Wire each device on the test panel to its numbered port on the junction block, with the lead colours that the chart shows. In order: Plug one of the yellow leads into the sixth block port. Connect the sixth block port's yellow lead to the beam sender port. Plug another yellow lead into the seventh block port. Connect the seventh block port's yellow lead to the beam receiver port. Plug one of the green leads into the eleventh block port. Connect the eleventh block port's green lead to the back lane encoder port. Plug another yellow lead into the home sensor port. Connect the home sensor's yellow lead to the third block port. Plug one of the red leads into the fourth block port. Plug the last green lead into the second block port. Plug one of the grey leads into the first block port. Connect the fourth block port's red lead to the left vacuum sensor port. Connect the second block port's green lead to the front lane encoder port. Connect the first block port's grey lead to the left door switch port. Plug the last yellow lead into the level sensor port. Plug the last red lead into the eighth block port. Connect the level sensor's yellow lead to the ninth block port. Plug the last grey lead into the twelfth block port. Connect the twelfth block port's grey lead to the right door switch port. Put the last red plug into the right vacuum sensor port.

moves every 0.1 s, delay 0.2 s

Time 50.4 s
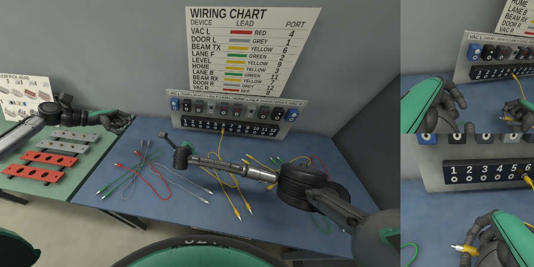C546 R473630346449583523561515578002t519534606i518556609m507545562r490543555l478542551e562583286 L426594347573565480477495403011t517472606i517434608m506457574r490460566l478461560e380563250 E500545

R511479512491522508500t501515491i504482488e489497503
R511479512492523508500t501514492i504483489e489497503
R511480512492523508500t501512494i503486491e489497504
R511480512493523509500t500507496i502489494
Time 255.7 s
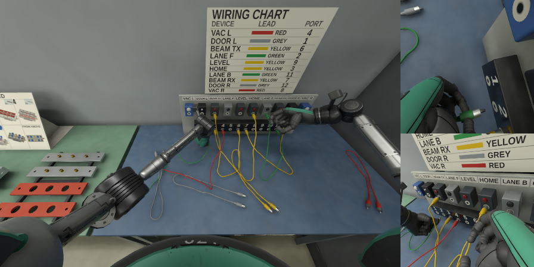C546 R572593349428565478475505597012t517528606i517566608m506544574r490541566l479539559e613574254 L510633375556564553573432505002t518466606i519443608m507454562r490456555l478458551e451584284 E500545

L500499506t501492497i500509495e501494506
L500499504
L500499503
Lt502491495i502510494
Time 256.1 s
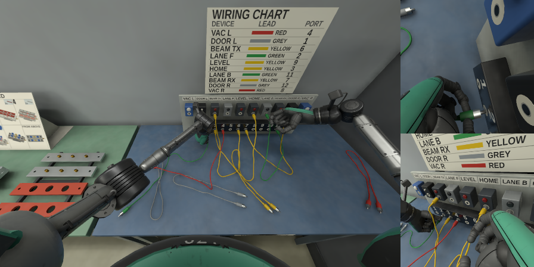C546 R572593349428565478475505597012t517528606i517566608m506544574r490541566l479539559e613574254 L509633378556564553573432505002t517466606i519443608m507455563r490456555l478458551e452582286 E500545

Lt502489494i502511493
Lt503487493i503513492
Lt503485492i503515490
L500499503t503483491i504516489
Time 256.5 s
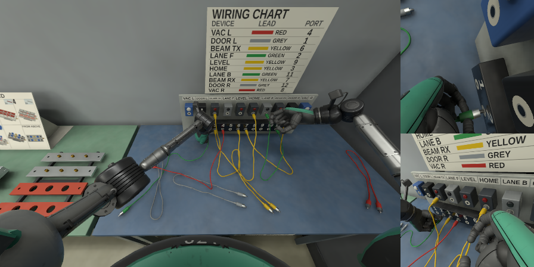C546 R572593349428565478475505597012t517528606i517566608m506544574r490541566l479539559e613574254 L509633378556564553573432505002t517466606i518443608m507455563r490456555l478458551e452581286 E500545

L499498505i504517489e500495504
L499497506e499492506
L499497508e500491507
L499497510t504483491e502490508
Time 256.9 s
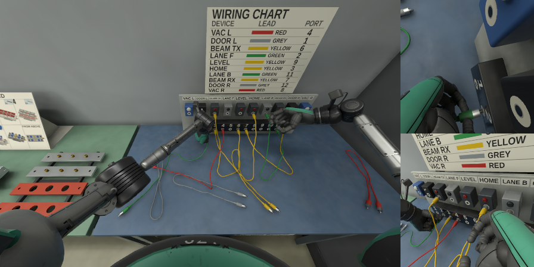C546 R572593349428565478475505597012t517528606i517566608m506544574r490541566l479539559e613574254 L509633379556564552573432505001t517466606i519443607m507455563r490456555l478458551e452580288 E500545

L500498512t503482490i504518489e504490508
L500498510e504491506
Le503495504
L499498505
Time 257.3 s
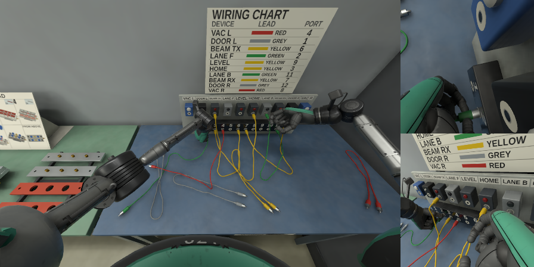C546 R572593349428565478475505597012t517528606i517566608m506544574r490541566l479539559e613574254 L509633381556564552573432505001t516465605i519443607m507455563r490456555l478458551e452577290 E500545

L499499500
L499500499
hold
hold
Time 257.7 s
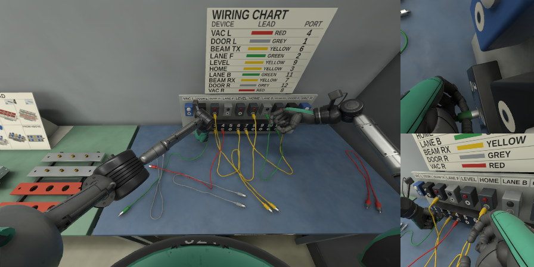C546 R572593349428565478475505597012t517528606i517566608m506544574r490541566l479539559e613574254 L509633380556564553573432505001t516465606i518443608m507455563r490456555l478458551e451578289 E500545

hold
Lt503485491i503515490m500500501r500501501l500500501
Lt502494498i501505496m500501505
Lt501503501i499495499m500502508r500504506l501502505
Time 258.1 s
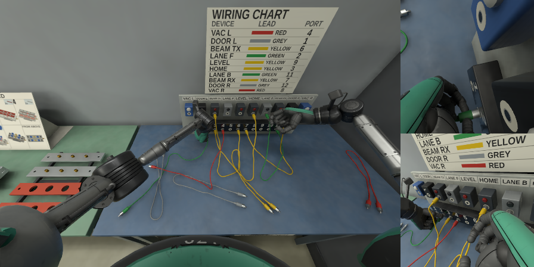C546 R572593349428565478475505597012t517528606i517566608m506544574r490541566l479539559e613574254 L509633380556564553573432505001t516465606i518443608m507455563r490456555l478458551e451578289 E500545

Lt501506501i499492500m499500506r500502509l501502508
L499500500t501507501i499492500m499499504r500501508
Lm500499503l500501504
Lt500501500i500499500
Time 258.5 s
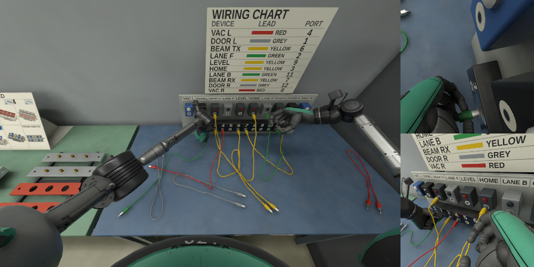C546 R572593349428565478475505597012t517528606i517566608m506544574r490541566l479539559e613574254 L509633380556564553573432505008t517470607i518437607m506456570r490460563l479461557e451578289 E500545

Lm500500502r500500501
hold
Lm500501502r499500501
L499498499
L497496499
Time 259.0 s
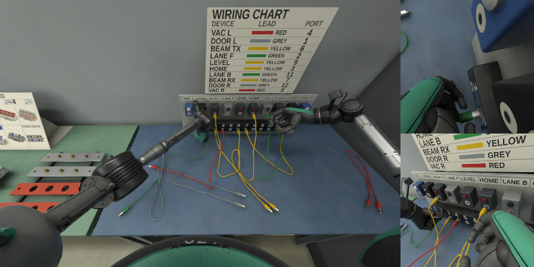C546 R572593349428565478475505597012t517528606i517566608m506544574r490541566l479539559e613574254 L509633380556564552573432505012t517472607i518434608m506456574r490460566l479461560e451578289 E500545

L492491495
L486485488
L482481478m500499500r501500500
L482481468500500501500
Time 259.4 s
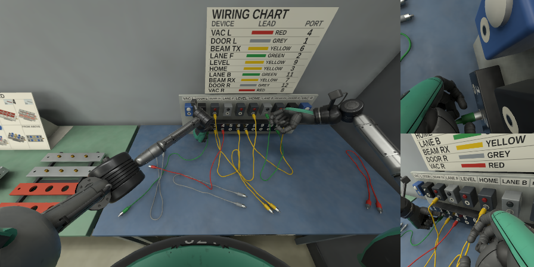C546 R572593349428565478475505597012t517528606i517566608m506544574r490541566l479539559e613574253 L506629378556564553573432505011t517472607i518434608m506457575r490460566l478461560e445580288 E500545

L487486472e479514486
L495493486e500516485
Le517518484
Le524517482
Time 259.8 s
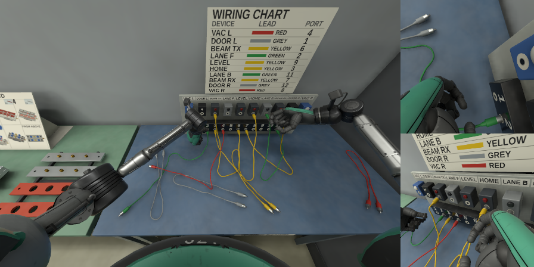C546 R572593349428565478475505597012t517528606i517566608m506544574r490541566l479539559e613574254 L501623368556564553573432505012t517472607i518434608m506456575r490460566l479461560e438586282 E500545

Le526515482
Le527513482
L498500491501499501500t499505500i499495500e518513482
L497497469501498503500t499510500i499490500e497514479
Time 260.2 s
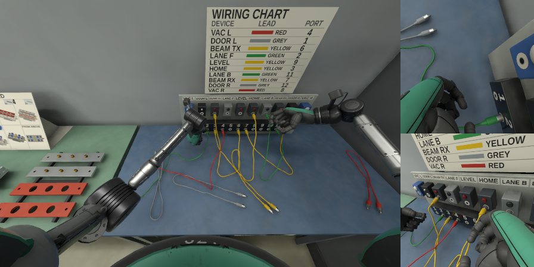C546 R572593349428565478475505597012t517528606i517566608m506544574r490541566l479539559e613574254 L501623368556564552574432505012t517472607i518434608m506456575r491460566l479461560e448593275 E500545

L497496450501497506500t498514504i498486504e485517474
L499498439501497507500t497515511i498484513e485518470
L500497439500498508500t498513514i499490513
L499491445500497509500t498508509e499512473
